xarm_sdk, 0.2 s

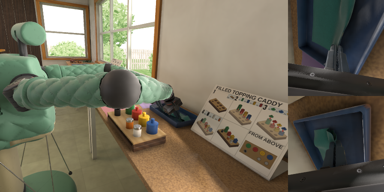R 868 -385 821, 55 0 -84, -84 0 -55, 2. L 866 -186 820, 54 0 -84, -84 0 -54, 2. Base. Camera 216 -1124 1235, 46 84 -29, 89 -46 5
right.set_servo_cartesian([868.2, -385.1, 820.9, -146.9, -0.2, -89.8])
right.set_gripper_position(16)
left.set_servo_cartesian([866.1, -185.6, 820.1, -147.2, -0.1, -89.8])
left.set_gripper_position(16)
base.move(0.0, 0.0, 0.0)

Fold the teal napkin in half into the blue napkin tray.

right.set_servo_cartesian([862.2, -386.0, 811.7, -145.4, 0.0, -89.8])
right.set_gripper_position(21)
left.set_servo_cartesian([860.1, -185.4, 812.7, -145.9, 0.0, -89.9])
left.set_gripper_position(4)
